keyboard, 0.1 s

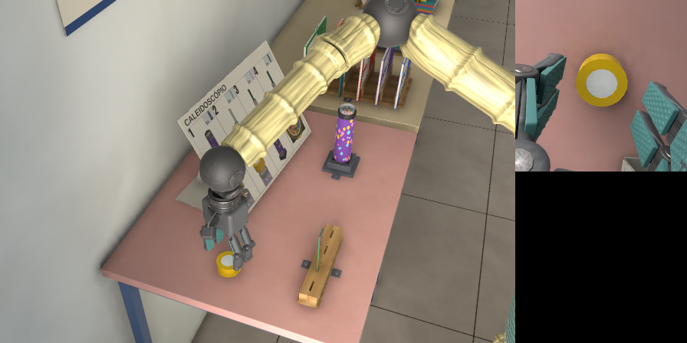R -75 903 774, 0 100 0, -76 0 66, 72. Camera 964, -1 66 75, 100 1 0

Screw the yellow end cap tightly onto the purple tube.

> a1 f4
